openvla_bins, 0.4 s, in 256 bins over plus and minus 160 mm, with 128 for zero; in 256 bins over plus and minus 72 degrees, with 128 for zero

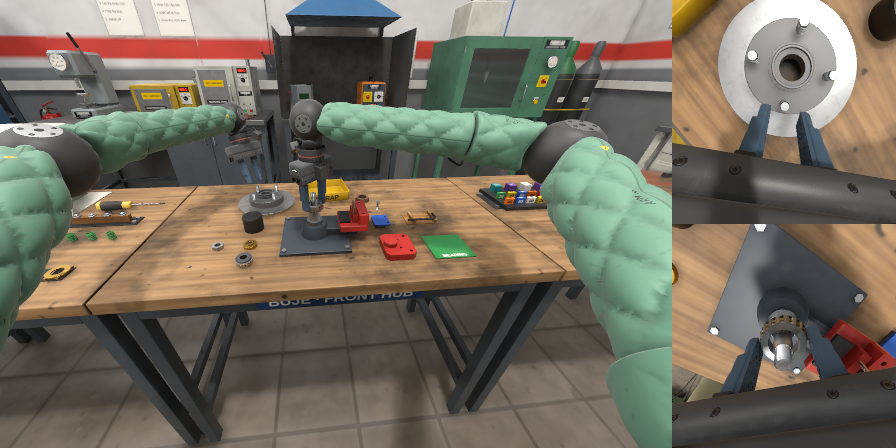R -60 -58 666, 1 85 53, 64 -41 65, 51. L -294 -164 880, 24 91 33, -64 41 -65, 30. Base. Head -6 31. Camera 409, 0 -85 -53

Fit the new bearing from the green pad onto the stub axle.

127 145 138 128 128 128 94 128 128 128 128 128 128 70 128 128 128 128 128
